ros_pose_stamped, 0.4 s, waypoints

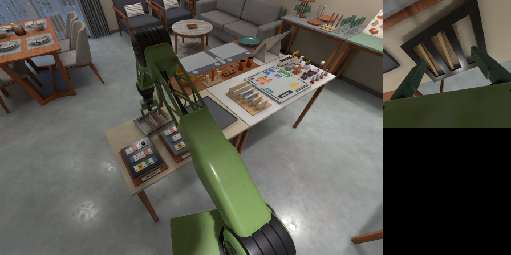R 945 298 100, 0 0 -100, -31 95 0, 104. Head -11 49. Camera 17 180 987, 65 -12 -75, -18 -98 0
pose: {position: {x: 0.9454, y: 0.2976, z: 0.0995}, orientation: {x: 0.154, y: -0.988, z: 0.000, w: 0.001}}
gripper: {position: 0.1039}
head: {pan: -0.184, tilt: 0.854}

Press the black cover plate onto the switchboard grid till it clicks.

pose: {position: {x: 0.9587, y: 0.3211, z: 0.0871}, orientation: {x: 0.276, y: -0.961, z: -0.002, w: 0.000}}
head: {pan: -0.185, tilt: 0.854}
